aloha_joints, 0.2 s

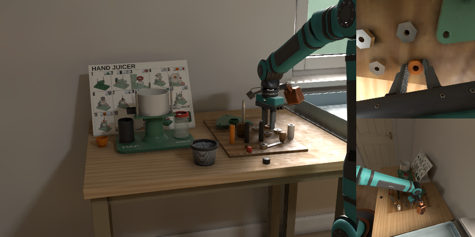R joints 2 4 114 0 62 73, 653 -25 24, 0 0 -100, 97 26 0, 30. Camera -672 712 505, 92 -25 -29, -27 -96 -3
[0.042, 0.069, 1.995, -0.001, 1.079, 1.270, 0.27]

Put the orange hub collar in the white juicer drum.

[0.030, 0.053, 1.965, -0.001, 1.126, 1.273, 0.20]
